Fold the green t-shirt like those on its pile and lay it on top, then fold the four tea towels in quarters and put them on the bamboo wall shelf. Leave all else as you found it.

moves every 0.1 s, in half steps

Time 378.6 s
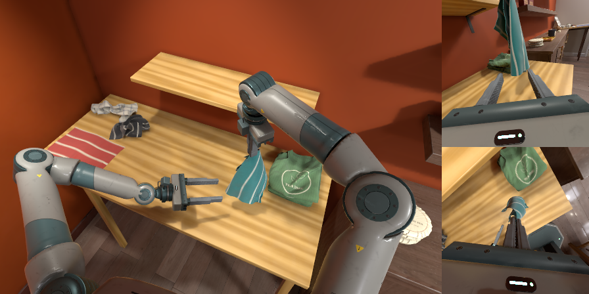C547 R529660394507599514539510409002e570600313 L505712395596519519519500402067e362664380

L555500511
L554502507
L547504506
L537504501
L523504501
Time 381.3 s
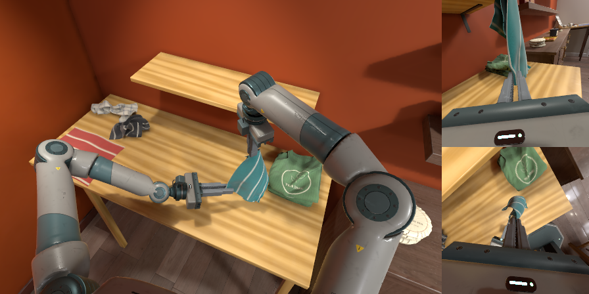C547 R529660394506599514539510409002e570600313 L516713397596519519519500402010e375662387

hold
hold
hold
hold
hold
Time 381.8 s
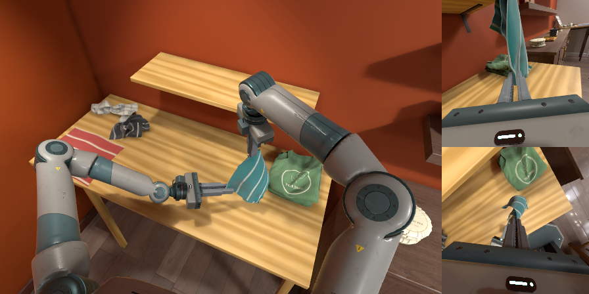C547 R529660394506599514539510409002e570600313 L516713397596519519519500402010e375662387

hold
hold
hold
hold
hold
hold
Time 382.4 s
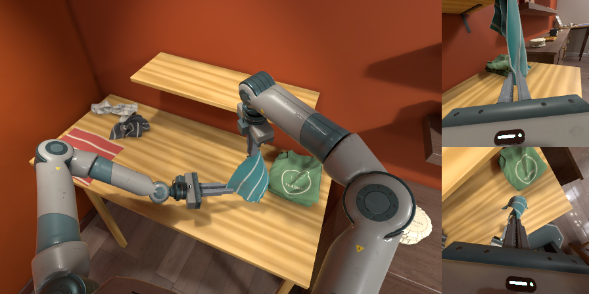C547 R529660394506599514539510409002e570600313 L516713397596519519519500402010e375662387

hold
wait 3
R499502501501498501500 L487498504497504506500
R496506507501494501500 L471498511495508513500
R493514513501490501500 L449496518490514521500
R490518518501488499500 L434496521488518528500
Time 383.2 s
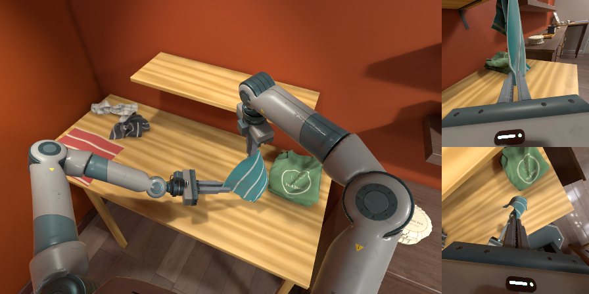C547 R528661395506599514541511409002e570601314 L513714398596523516516499401010e370660384

R490522521501486499500 L424498522486520532500
R488526522503484500500 L424498519486522535500e449496469
R487530524503484500500 L425498513485520536500e467482476
R485532525501482501500 L428494508485518536500e481462482
R487534526501480501500 L429492501488512539500e492446486
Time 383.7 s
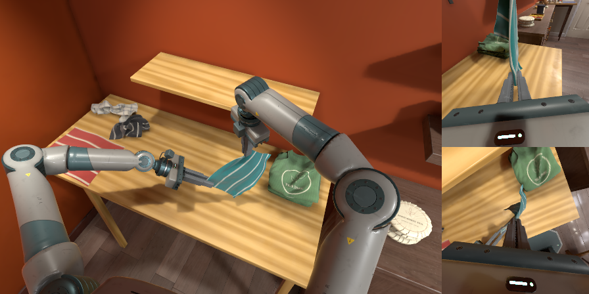C547 R525668401504599516552511415002e569605319 L495713403587548497502489401010e360657377

R485536528501478501500 L428490497490506542500e495442486
R485540528504476502500 L429488492493498545500e493444484
R484542526503476503500 L431486485496490545500e491448481
R484542526501476501500 L435484481499484542500e489454480
R484540524501476501500 L441482479499480540500e492460483
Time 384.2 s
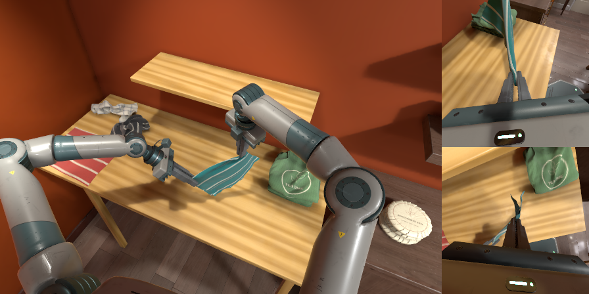C547 R521677408500599516566513426002e568613324 L480711401569572495509485402010e356646373

R484536524501476501500 L450480476500476535500e498462486
R484534521503478503500 L457482475499472534500e506462492
R485532517503480503500 L467484471499468531500e513462496
R484530515504482502500 L477484470498466530500e521468505
R485526514503484500500 L485486467498466527500
